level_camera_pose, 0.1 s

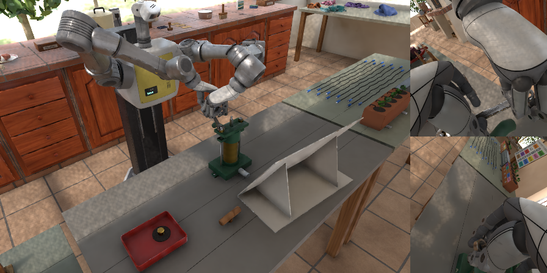R 4 562 992, 8 99 -15, 89 0 46, 5, tips 17 40 134, 26 61 135, 7 61 135, -11 43 71. L 22 545 920, -10 98 16, 95 4 30, 9, tips 17 -32 122, 18 -69 124, 7 -47 80, -11 -43 71. Base. Camera 765, -2 57 82, 100 3 0
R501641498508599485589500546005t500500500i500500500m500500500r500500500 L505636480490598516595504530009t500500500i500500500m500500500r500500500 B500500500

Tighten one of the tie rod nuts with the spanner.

R502641498508599485589500545001t501503499 L506636480491598517596504528009r500500499
